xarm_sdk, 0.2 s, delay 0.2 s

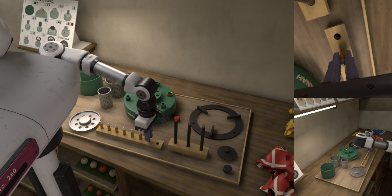R 531 -245 57, 0 1 -100, -97 23 0, 10. Base. Camera -163 -446 779, 77 22 -60, 23 -97 -5
arm.set_servo_cartesian([530.6, -245.1, 57.3, 179.8, 0.4, -103.2])
arm.set_gripper_position(80)
base.move(0.0, 0.0, 0.0)

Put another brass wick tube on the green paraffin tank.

arm.set_servo_cartesian([559.3, -244.2, 100.9, 179.8, 0.4, -103.2])
arm.set_gripper_position(3)
base.move(-0.1, 0.1, 0.0)
